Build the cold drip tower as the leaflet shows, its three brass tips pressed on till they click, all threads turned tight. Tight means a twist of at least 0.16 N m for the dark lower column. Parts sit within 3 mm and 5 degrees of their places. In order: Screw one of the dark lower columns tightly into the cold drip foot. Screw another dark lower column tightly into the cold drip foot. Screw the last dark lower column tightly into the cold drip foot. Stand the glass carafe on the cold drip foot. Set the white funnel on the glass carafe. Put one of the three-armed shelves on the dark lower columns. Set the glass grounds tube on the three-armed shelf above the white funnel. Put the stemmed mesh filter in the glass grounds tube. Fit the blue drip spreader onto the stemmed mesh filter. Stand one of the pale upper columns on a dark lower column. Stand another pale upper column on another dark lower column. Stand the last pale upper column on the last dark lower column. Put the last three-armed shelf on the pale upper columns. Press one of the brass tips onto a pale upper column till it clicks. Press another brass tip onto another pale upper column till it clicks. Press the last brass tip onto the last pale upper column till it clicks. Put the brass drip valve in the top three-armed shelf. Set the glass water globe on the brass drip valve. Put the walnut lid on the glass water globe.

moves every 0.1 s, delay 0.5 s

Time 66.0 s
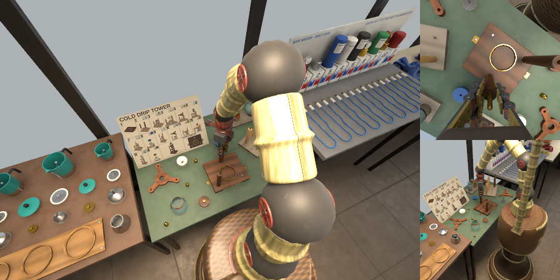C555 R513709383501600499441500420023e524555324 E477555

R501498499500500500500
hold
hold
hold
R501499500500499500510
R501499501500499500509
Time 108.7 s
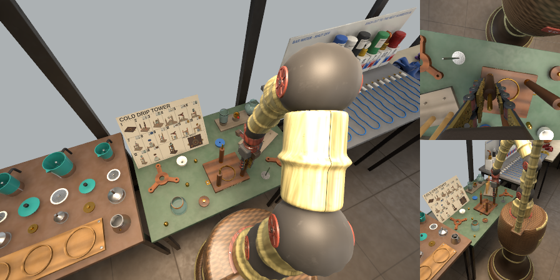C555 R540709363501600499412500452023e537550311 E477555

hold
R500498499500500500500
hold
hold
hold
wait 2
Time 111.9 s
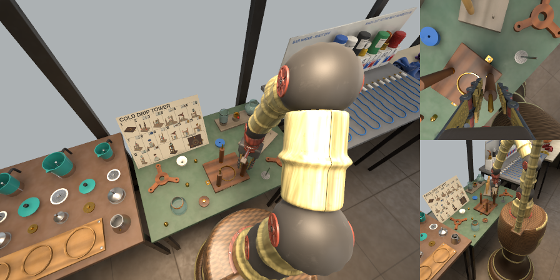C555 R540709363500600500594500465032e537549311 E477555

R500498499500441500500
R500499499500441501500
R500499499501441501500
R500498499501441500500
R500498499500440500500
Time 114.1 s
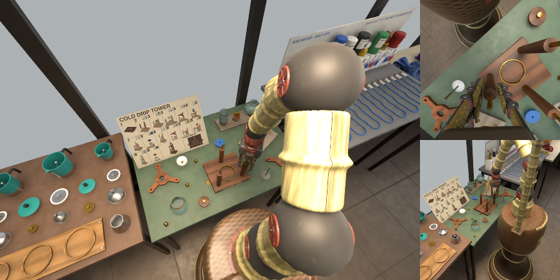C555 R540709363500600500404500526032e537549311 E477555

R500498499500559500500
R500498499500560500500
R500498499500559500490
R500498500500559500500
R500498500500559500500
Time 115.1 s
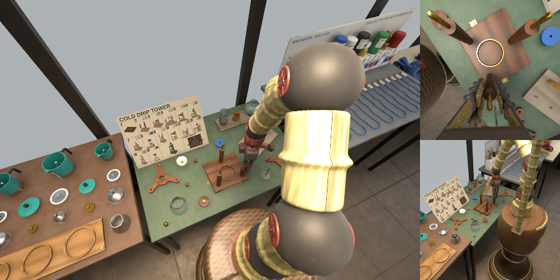C555 R540709363500600500518500598023e538549311 E477555

R500498500500559500500
R500498501500559500500
R500498501500560500500
R500498501500560500500
R500498501501559499500
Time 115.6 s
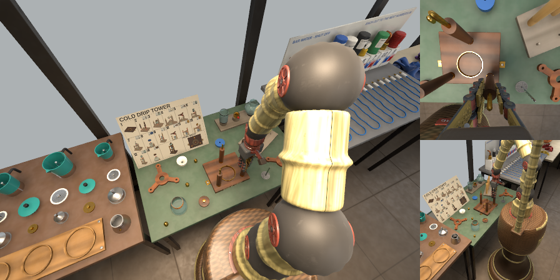C555 R540709363500600500594500535023e538549311 E477555

R500498501500559499500
R501498501500559499500
R501498500500560500500
R501498500501560500500
R501498500500559499500
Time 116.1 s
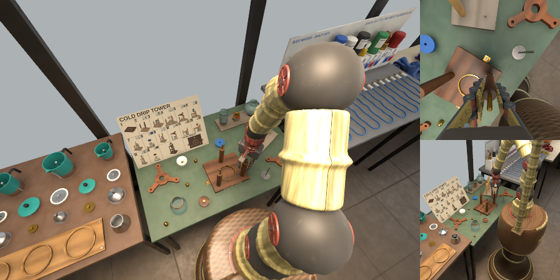C555 R540709363499600500577500437023e538549312 E477555

R501498500500559499500
R501498500500559500500
R501498500500559500500
R501498500500559500500
R501498500500556499500
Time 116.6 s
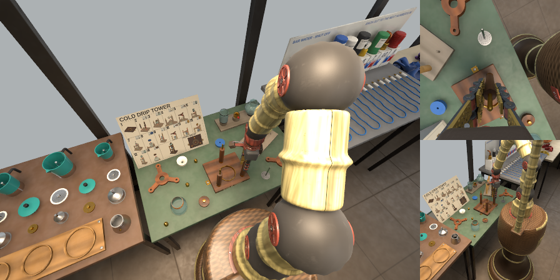C555 R540709363499600500485500401023e538549311 E477555

R501498500500537499500
hold
hold
hold
R501498499500499500510
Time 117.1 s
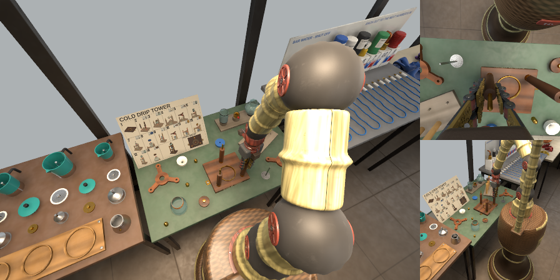C555 R540709363499600500407500462023e538549311 E477555

R501498499500499500509
R501498499500497500500
R501498499501492500500
R500499499500473500500
R500499499500454500500
R500499499500443500500
R500499498500441500500
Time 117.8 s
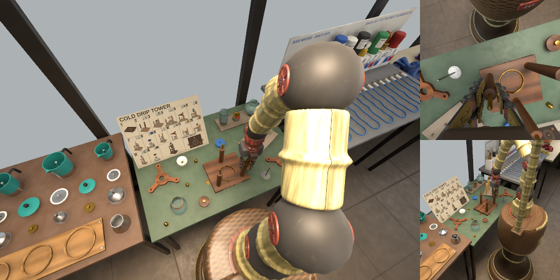C555 R540709363500600500401500484023e538549312 E477555

R500498498500441500500
R500498499501441500500
R500498499501441500500
R500499499500441500500
R500499500500441500500
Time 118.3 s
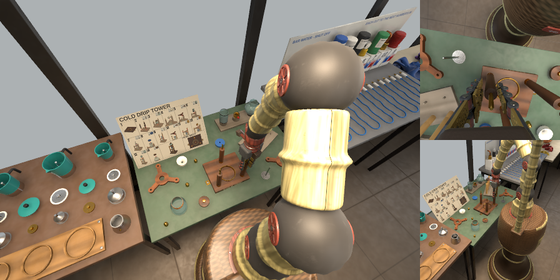C555 R540709363500600500424500435032e538549311 E477555

R500499500500441500500
R500498499500441500500
R500498498500440500500
R500498499500440500500
R500499499500441500500
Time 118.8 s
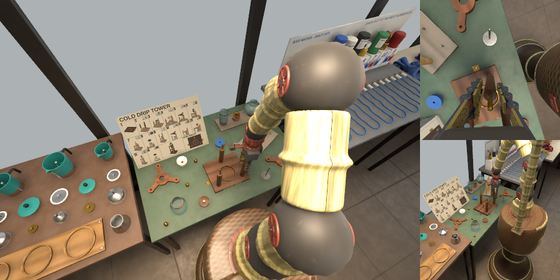C555 R540709363500600501517501402032e538549311 E477555

R500499499500441500500
R501499499500441500500
R501498499500441500500
R500498499500441500500
R500498499500441500500
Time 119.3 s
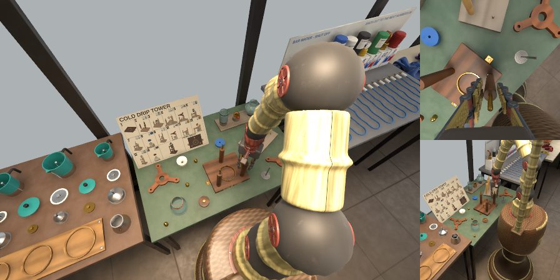C555 R540709363500600501594500465032e538549311 E477555

R500499499500441500500
R500499499500441500500
R500499499500440500500
R500498499501440500500
R500498499501441501500
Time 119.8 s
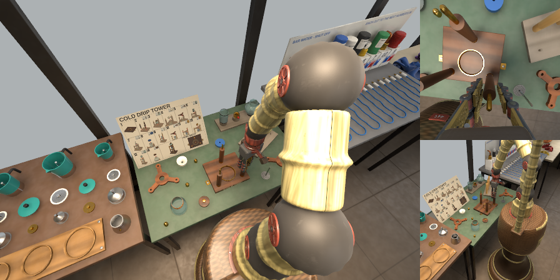C555 R540709363500600500578500563032e538549311 E477555

R500498499500441500500
R500499499500441500500
R500499499500441500500
R500499499500445500500
R501498499500464500500
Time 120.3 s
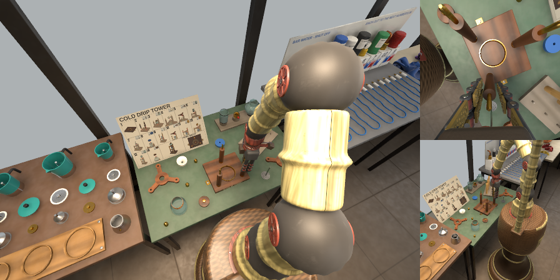C555 R540709363500600500485500599032e538549311 E477555

R500498499500485500500
hold
hold
hold
R500499499501500500484
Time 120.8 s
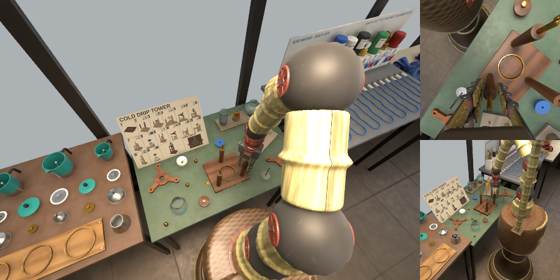C555 R540709363500600500408500540032e538549311 E477555

R500499499501501500500
R500499499500503500500
R501498499500508500500
R501498499500526500500
R500499499500546500500
R500499499500557500500
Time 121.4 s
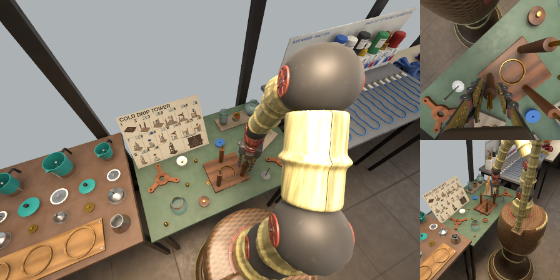C555 R540709363500600501404500527032e538549311 E477555

R500499499500559500500
R500499499500559500490
R500499499500559500500
R499499499500559500500
R499499500500559500500
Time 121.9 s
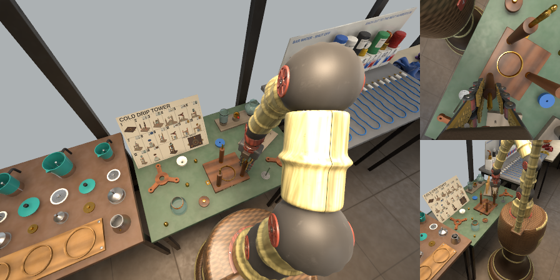C555 R540709363500600500425500566024e538549311 E477555

R499499500500559501500
R499499500500560501500
R499499500500560500500
R499499500500559500500
R500499501500559500500
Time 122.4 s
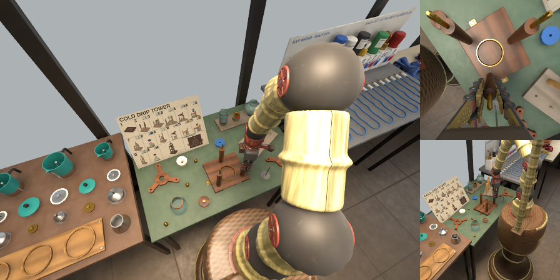C555 R540709363500600500518500598023e537549311 E477555

R500499501501559500500
R500499501501559500500
R500499501501559500500
R500499501501560500500
R500499501500560500500
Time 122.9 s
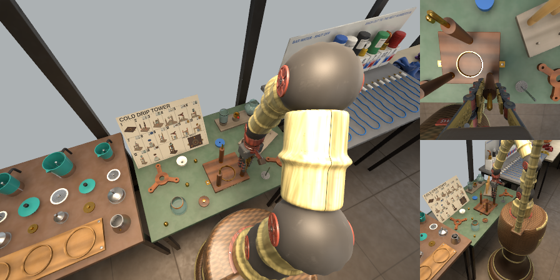C555 R540709363500600500594500534023e537549312 E477555

R501499501500559500500
R501499501500559499500
R501499501500559499500
R501499500500559499500
R501499500500559500500
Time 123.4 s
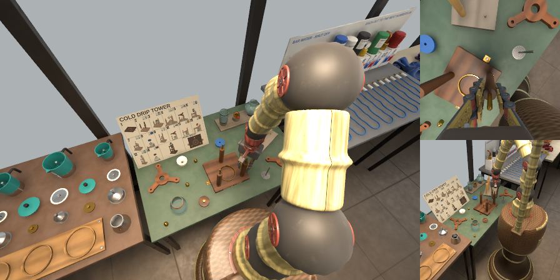C555 R540709363499600500577500436023e538549312 E477555

R501499500500559500500
R501499500500559500500
R501499500500560500500
R501499500500560500500
R501499499500555500500
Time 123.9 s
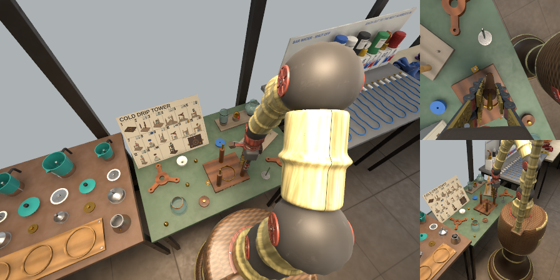C555 R540709363500600500485500401023e538549312 E477555

R501499499500536500500
R501499499499515500500
hold
R501498499500500500500
hold
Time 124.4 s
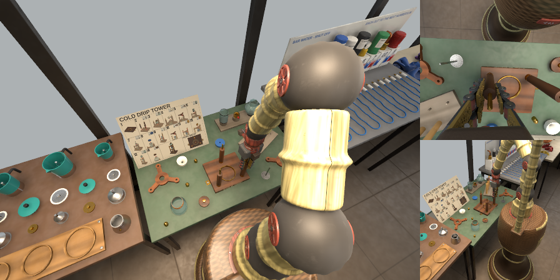C555 R540710363500600501407500462023e538549311 E477555

hold
R501498499500500500510
R501498499500499500509
R501498499500497500500
R501498499500492500500
R501498499500473500500
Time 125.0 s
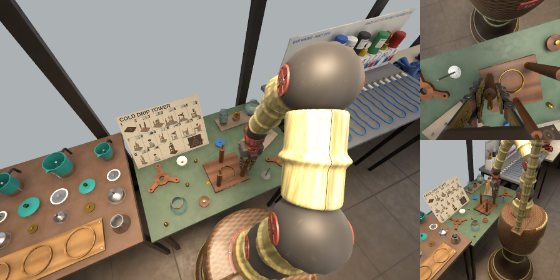C555 R540710363500600500401500484023e538549311 E477555

R500499499500454500500
R499499499500443500500
R500499499500441500500
R500499499500441500500
R500499499500441500500
R500499499500441501500
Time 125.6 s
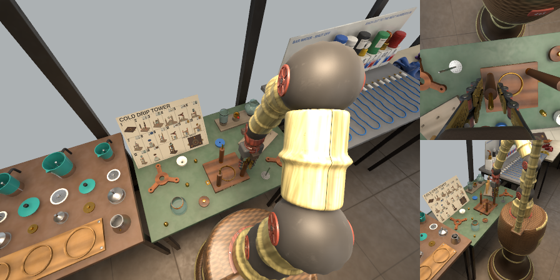C555 R540709363500600500408500460032e538549311 E477555

R500498499500441501500
R501498499501441500500
R500498499501441500500
R500499498500441500500
R500499499500441500500
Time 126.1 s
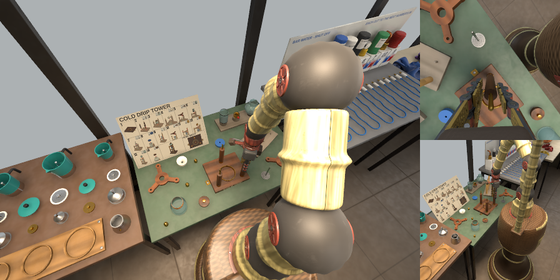C555 R540710363500600500487500401032e538549312 E477555

R500499499500441500500
R500498499500441500500
R500498499500441500500
R501498499500441500500
R501499499500441500500
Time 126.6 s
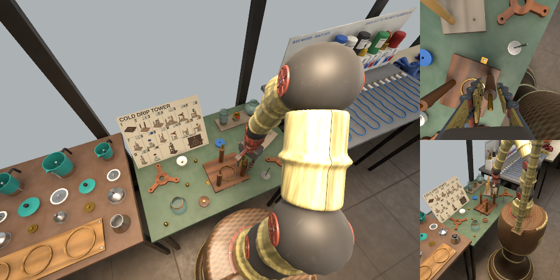C555 R540710363500600500578500438032e538549311 E477555

R500499499501440500500
R500499499501440500500
R500498499500441500500
R500498500500441500500
R500499500500441500500
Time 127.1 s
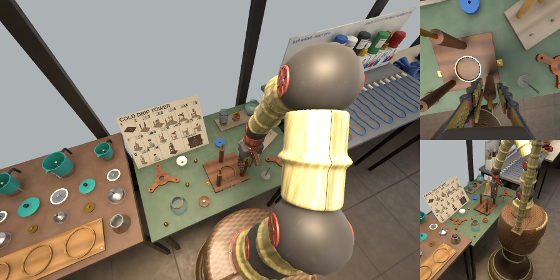C555 R540709363500600500593500536032e538549311 E477555

R500499499500441500500
R500499498500441500500
R500498499500441500500
R500498499500441500500
R500498499500441501500
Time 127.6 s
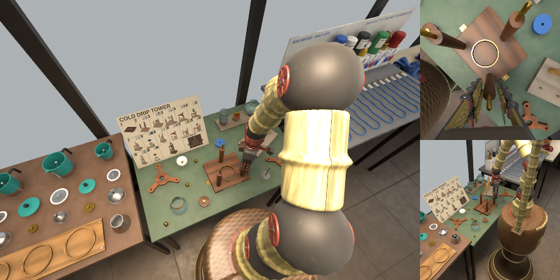C555 R540709363500600500517500599032e538549311 E477555

R500499499500445501500
R501499499501464500500
R500499499501485500500
R500498499
R500498499500500500500
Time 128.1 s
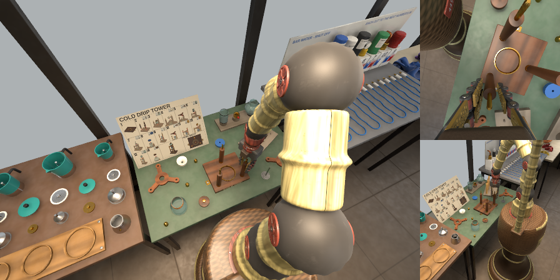C555 R540709363500600500424500565032e538549311 E477555

hold
hold
R500499499500500500484
R500499499500501500500
R500499499500503500500
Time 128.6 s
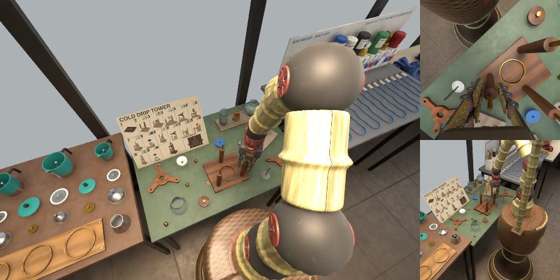C555 R540709363500600501404499528032e538549311 E477555

R500498499500508500500
R500498499500526500500
R500499499500545500500
R500499499500557500500
R500499499500559500500
R500499499500559500500
R500499499500559500490
